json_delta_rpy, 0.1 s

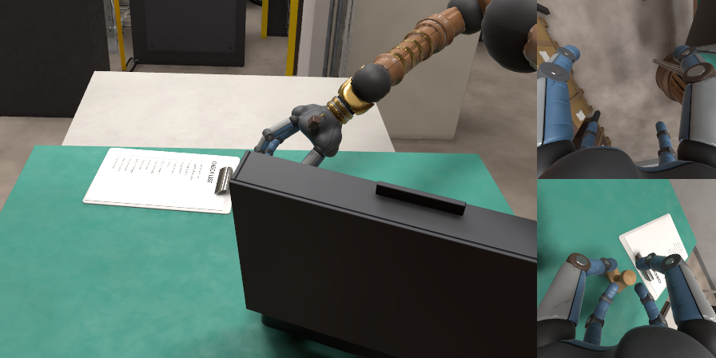R 794 -208 68, 73 19 -66, 25 -97 0, 53, tips 0 -36 179, 36 0 179, 0 36 179, -36 0 179. L 420 612 279, 10 -3 -99, 47 -88 7, 195, tips 0 110 179, 110 0 179, 0 -110 179, -110 0 179. Camera 885 917 814, -6 -82 -56, -100 4 5

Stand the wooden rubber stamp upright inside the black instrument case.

{"right": {"position": {"x": 0.3, "y": -0.5, "z": 0.0}, "grip": 0.24, "thumb": {"thumb_x": 0.0, "thumb_y": 4.1, "thumb_z": 0.0}, "index": {"index_x": -3.8, "index_y": 0.0, "index_z": 0.0}, "middle": {"middle_x": 0.0, "middle_y": -4.1, "middle_z": 0.0}, "ring": {"ring_x": 4.1, "ring_y": 0.0, "ring_z": 0.0}}}
